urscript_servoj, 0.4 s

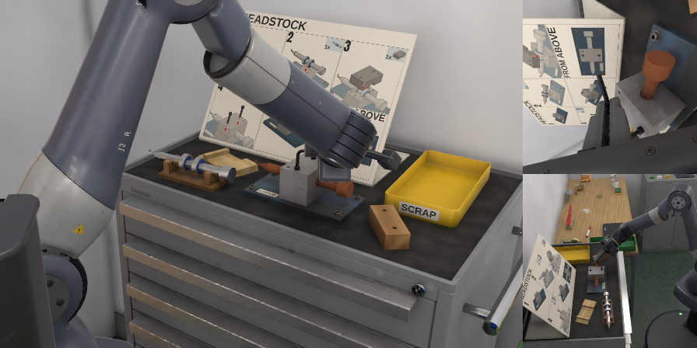R joints 68 35 93 84 51 -29, 419 -429 108, 88 -13 -46, -45 5 -89, 4. Torso joints 531. Base. Camera -567 -170 526, 90 -13 -42, -14 -99 2
servoj([1.1848, 0.6149, 1.6211, 1.4665, 0.8830, -0.5119])
rq_move(245)
set_torso([0.531])
set_base([0.000, 0.000, 0.0000])

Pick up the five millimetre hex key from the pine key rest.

servoj([1.1867, 0.6207, 1.6193, 1.4643, 0.8902, -0.5188])
rq_move(210)
